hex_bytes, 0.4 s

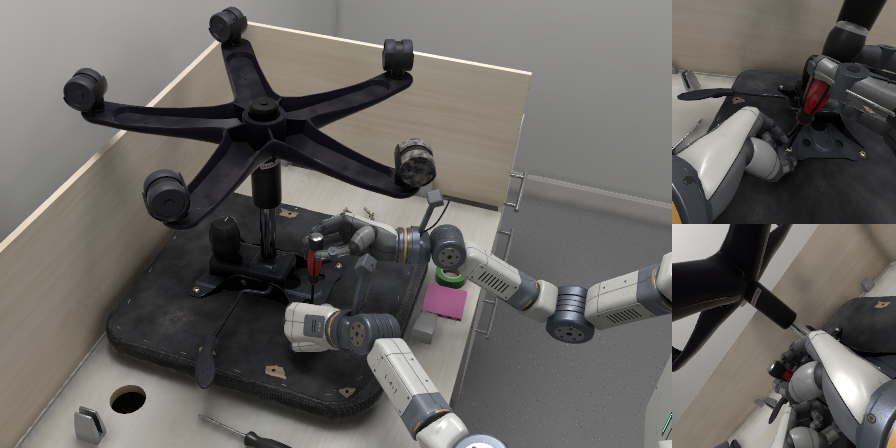R -7 809 931, -81 0 -59, -59 0 81, 17, tips 14 30 124, 20 62 125, 4 63 125, -12 63 121, -28 60 109. L -11 950 915, 6 71 70, 100 0 -8, 13, tips 15 -27 124, 15 -66 126, 7 -44 75, -10 -40 66, -22 -39 60. Camera 1033, 2 63 78, 100 -3 0

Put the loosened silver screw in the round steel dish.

800800800800800800FA88008008008008008008008008008008008008008008008017F0811800800800F108017BE8008028527FF800800800800800800800800800
